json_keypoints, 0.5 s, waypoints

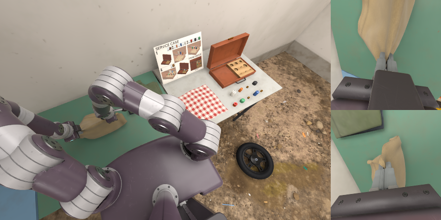R 435 133 174, 34 2 -94, -94 -6 -34, 4. L 413 337 171, 32 2 -95, -94 -6 -32, 7. Base. Camera 1 -23 895, 42 -19 -89, -40 -92 0
{"right": {"points": [394.4, 129.9, 286.6, 446.2, 133.4, 177.8, 423.6, 131.8, 169.6]}, "left": {"points": [374.9, 334.9, 285.1, 400.6, 336.1, 167.1, 426.2, 337.9, 175.8]}, "base": [0.0, 0.0, 0.000]}

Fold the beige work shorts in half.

{"right": {"points": [393.1, 129.2, 286.2, 442.6, 132.5, 176.5, 423.8, 131.2, 169.8]}, "left": {"points": [373.8, 334.5, 284.9, 400.0, 335.9, 167.1, 424.2, 337.5, 175.3]}}
